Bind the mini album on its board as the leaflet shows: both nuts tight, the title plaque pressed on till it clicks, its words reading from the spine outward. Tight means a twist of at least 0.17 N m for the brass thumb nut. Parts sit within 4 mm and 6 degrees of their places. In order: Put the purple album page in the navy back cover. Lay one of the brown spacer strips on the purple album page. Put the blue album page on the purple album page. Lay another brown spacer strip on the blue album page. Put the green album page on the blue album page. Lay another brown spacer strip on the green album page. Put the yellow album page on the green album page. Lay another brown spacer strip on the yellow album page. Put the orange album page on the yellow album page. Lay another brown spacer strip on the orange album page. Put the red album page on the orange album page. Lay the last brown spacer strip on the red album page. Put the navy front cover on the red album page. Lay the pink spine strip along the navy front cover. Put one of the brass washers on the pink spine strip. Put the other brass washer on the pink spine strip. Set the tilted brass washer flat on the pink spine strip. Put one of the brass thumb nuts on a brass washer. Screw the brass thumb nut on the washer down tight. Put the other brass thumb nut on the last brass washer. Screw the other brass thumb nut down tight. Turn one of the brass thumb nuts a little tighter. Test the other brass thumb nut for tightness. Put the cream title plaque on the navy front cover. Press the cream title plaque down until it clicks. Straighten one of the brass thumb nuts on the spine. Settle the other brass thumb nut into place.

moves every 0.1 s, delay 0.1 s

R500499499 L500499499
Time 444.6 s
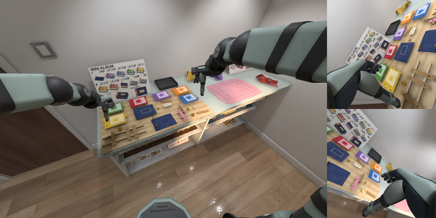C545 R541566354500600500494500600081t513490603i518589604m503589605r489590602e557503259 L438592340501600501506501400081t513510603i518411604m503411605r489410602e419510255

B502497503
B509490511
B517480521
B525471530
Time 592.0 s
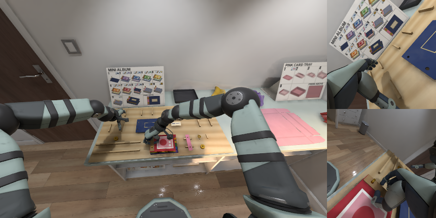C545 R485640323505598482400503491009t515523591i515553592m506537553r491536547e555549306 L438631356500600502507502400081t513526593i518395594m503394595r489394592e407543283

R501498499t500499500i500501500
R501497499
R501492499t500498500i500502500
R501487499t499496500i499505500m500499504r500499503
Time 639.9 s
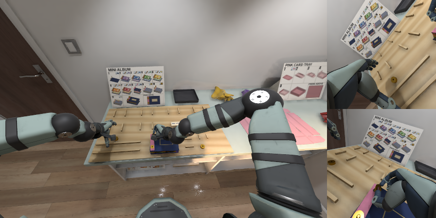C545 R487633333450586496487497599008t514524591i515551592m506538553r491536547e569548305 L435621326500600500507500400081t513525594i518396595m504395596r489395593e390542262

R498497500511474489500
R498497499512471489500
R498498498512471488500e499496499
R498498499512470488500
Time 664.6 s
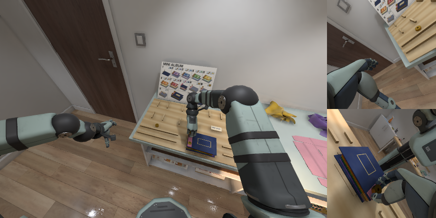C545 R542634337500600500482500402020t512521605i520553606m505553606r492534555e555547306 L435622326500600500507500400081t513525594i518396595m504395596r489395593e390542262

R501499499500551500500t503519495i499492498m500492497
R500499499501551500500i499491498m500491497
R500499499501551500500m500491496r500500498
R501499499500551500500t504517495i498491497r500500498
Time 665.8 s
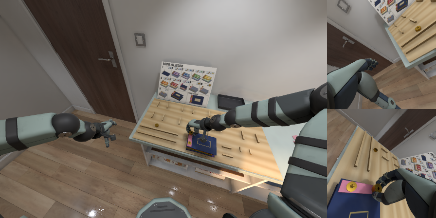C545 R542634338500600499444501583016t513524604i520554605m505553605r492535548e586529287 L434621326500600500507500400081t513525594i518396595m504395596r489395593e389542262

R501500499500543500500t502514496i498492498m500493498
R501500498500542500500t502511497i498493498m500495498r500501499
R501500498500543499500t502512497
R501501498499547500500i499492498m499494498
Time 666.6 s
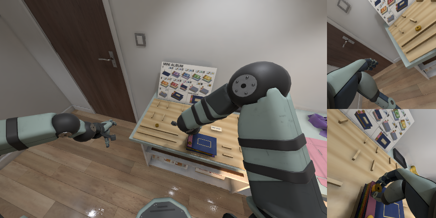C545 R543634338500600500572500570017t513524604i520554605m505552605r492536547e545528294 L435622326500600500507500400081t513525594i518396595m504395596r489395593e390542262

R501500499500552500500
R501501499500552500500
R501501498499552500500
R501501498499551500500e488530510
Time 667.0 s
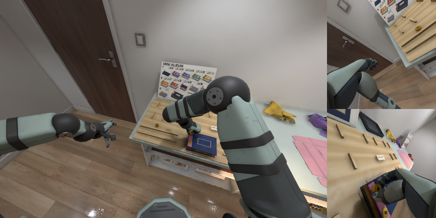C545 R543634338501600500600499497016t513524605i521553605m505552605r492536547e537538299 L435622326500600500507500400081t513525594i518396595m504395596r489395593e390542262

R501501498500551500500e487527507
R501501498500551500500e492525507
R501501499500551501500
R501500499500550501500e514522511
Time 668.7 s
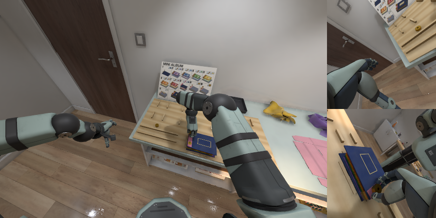C545 R542634338500600500500500400019t512522605i521554605m505553605r492536547e543555307 L435622326500600500507500400081t513525594i518396595m504395596r489395593e390542262

R501499499500482500500t500497500i500504500m500504500
R501499498500470500500t500493499i500507500m500509500r500499503
R501498498500460500500t500495500m500510500r500499504
R501498498500456500500m500506500r500500505
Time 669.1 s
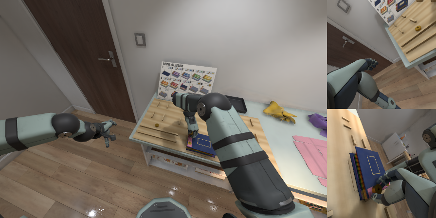C545 R542634337500600500530500405026t512519605i520558605m505557605r492536547e537552305 L435622326500600500507500400081t513525594i518396595m504395596r489395593e390542262

R501498498501455500500m500501500r500499505
R501499499501455501500t501501500r500499504
R502499499500456501500r500499503
R502499498500456500500e497479487
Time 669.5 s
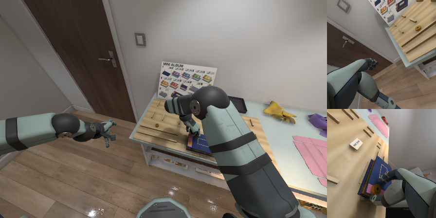C545 R542633338500600500584500446034t512516605i520562605m505562605r492534553e530542299 L435622326500600500507500400081t513525594i518396595m504395596r489395593e390542262

R501499499501455500500r500500501e506480491
R501499500501455500500e513482494
R501499500501458500500
R501499500500468500500
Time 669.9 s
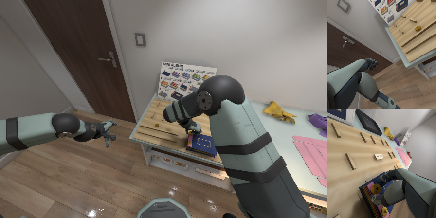C545 R543633337500600500600500503033t513516605i520562605m505562605r492534555e532533295 L435622326500600500507500400081t513525594i518396595m504395596r489395593e390542262

R501499499500479500500
R501499499501488501500
R501500500501494501500
R502500500500498500500
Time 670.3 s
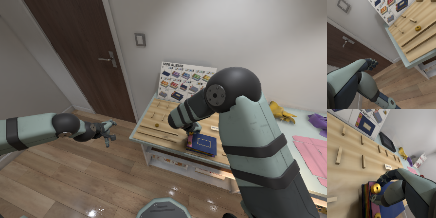C545 R542633338500600500589500546033t513516605i520562605m505562605r492534555e534528292 L435622326500600500507500400081t513525594i518396595m504395596r489395593e390542262

hold
hold
R500499499500499500500
R501499500500492500500
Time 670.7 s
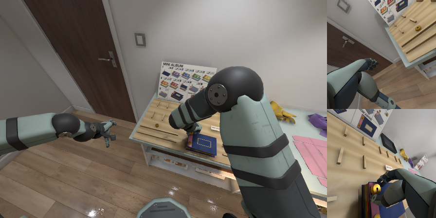C545 R543633338500600500588500548033t513516605i520562605m505562605r492534555e534528292 L435622326500600500507500400081t513525594i518396595m504395596r489395593e390542262

R502499500500483500500
R502499500500467501500
R501500500500453501500
R501499499501450501500
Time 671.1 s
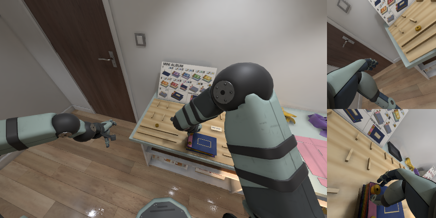C545 R543633338500600499571500571033t513516605i520562605m505562605r492534555e538525290 L435622326500600500507500400081t513525594i518396595m504395596r489395593e390542262

R501499499501453501500
R501499500500456500500e550496499
R501499500500457500500
R500499499500457501500
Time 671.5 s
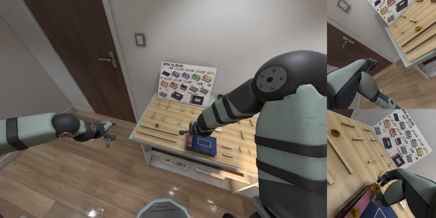C545 R542633338500600500514500599033t513516605i520562605m505562605r492534555e556521289 L435622326500600500507500400081t513525594i518396595m504395596r489395593e390542263

R500499499500454501500
R501500499500451501500
R501500499500448501500
R500500499500446501500
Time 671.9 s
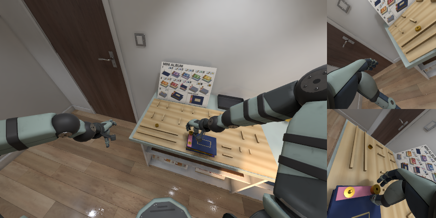C545 R542633338500600500441500581033t513516605i520562605m505562605r492534555e577525288 L434622326500600500507500400081t513525594i518396595m504395596r489395593e389542262

R499500499500445500500
R500499499501444500500
R500499498500445500500
R500500498500446500500
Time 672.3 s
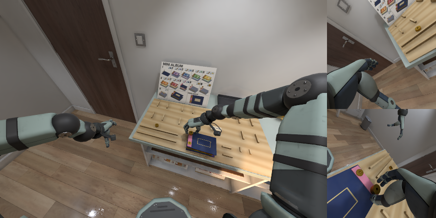C545 R542633338500600500402500521033t513516605i520562605m505562605r492534555e578533294 L434622326500600500507500400081t513525594i518396595m504395596r489395593e389542262

R500500498500446500500
R500500497499446500500
R500501497499445500500
R501501498500445500500
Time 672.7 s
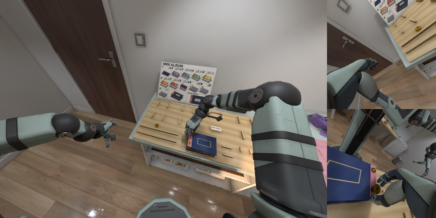C545 R542633338500600501419500441033t513516605i520562605m505562605r492534555e568543303 L435622326500600500507500400081t513525594i518396595m504395596r489395593e389542262

R501501498500446500500
R500501498500448500500
R500501498500459500500
R501500498500473500500
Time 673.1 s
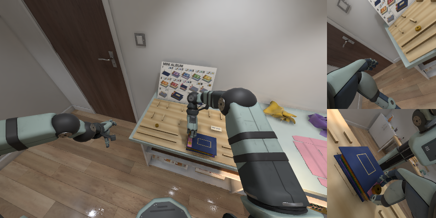C545 R542633338499600500500500400033t513516605i520562605m505562605r492534555e551550307 L435622326500600500507500400081t513525594i518396595m504395596r489395593e390542262

R502500498500486500500
R502500498500493500500
hold
hold
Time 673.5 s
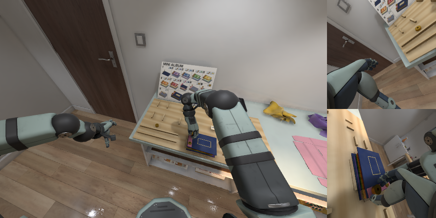C545 R542634338500600500527500404033t513516605i520562605m505562605r492534555e543551306 L435622326500600500507500400081t513525594i518396595m504395596r489395593e390542262

Rt500501500i499499500m500499500
Rt500505500i499495500m500496500
Rm500495500
R501500499t500505500i500495500m500495500
Rt500505500i500495500m500495500
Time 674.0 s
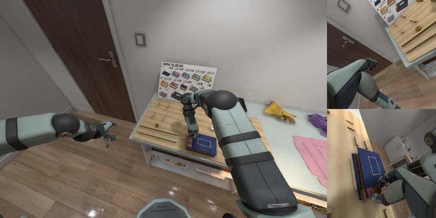C545 R542634337500600499528500404026t513520605i520558605m505559605r492534555e543551306 L435622326500600500507500400081t513525594i518396595m504395596r489395593e390542262

Rt500505500i500495500m500495500
Rt499500500i500495500m500495500
Rt500502500i500499500m500499500
Rt500509497i500496498m500497498r500500499
Rt501517495i499494498m500495497r500500497
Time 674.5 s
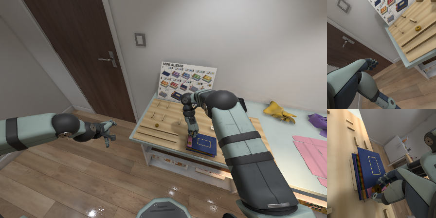C545 R542634338500600499528500404020t513521605i520554606m505554606r492534555e543551306 L435622326500600500507500400081t513525594i518396595m504395596r489395593e390542262

Rt502519494i499492498m500493497
hold
Ri499492497m500492497r500500498
R501499498500506500500r500500498
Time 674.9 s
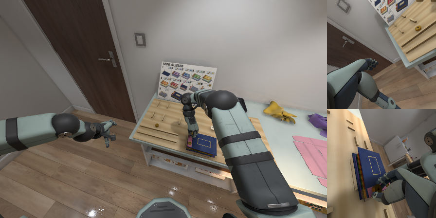C545 R542634338500600499528500404017t513524604i520553606m505554605r492534552e543551306 L435622326500600500507500400081t513525594i518396595m504395596r489395593e390542262

R501499498500514500500r500500498
R501500498501528500500
R501500498501543500500r500500498
R501499498500550500500
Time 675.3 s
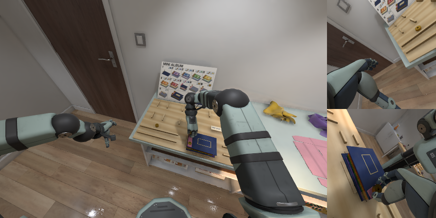C545 R542634337500600500496500400017t513524604i521553605m505553605r492534550e550550307 L435622325500600500507500400081t513525594i518396595m504395596r489395593e390542262

R500499499499551500500
R500500499500552500500r500501498
R500499499501551500500t503516495i498493498m500494497
R500499499500551500500t503515496m500494498
